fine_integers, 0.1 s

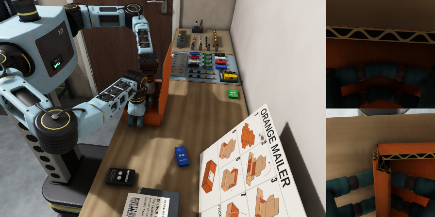R 424 -80 4, -3 5 -100, 5 100 5, 11, tips 19 -12 106, 19 15 104, -19 16 107, -19 -10 102. L 437 66 -8, -2 0 -100, -1 100 0, 0, tips 19 5 106, 19 -4 106, -19 -4 106, -19 5 105. Base. Camera 612 -686 634, -11 74 -66, 99 14 0
42430,-8043,385,-693,-31050,-786,1064,1854,-1221,10576,1857,1464,10422,-1857,1578,10731,-1857,-1028,10203,43731,6575,-829,186,-31237,38,0,1863,518,10608,1857,-444,10612,-1857,-428,10551,-1857,539,10545,0,0,0

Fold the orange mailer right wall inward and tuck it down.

42456,-8141,52,-611,-31013,-876,0,1854,-1026,10271,1857,831,10056,-1857,974,10378,-1857,-739,10229,43695,6665,-1559,183,-31157,13,0,1863,-281,10092,1857,851,9693,-1857,716,9745,-1857,-653,9697,12,-16,-1
